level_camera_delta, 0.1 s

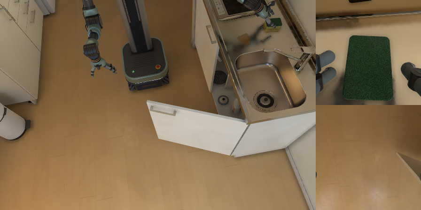R -488 1291 884, 0 100 0, 99 0 16, 126, tips 0 -75 146, 12 74 147, -12 74 147. L 605 1252 1188, 72 70 0, 0 0 -100, 82, tips 0 50 146, 12 -49 147, -12 -49 147. Camera 2041, -10 89 44, 99 11 0

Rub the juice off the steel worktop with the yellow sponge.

R500500500500500500500 L499507499500500500501t500500500i500499500m500499500
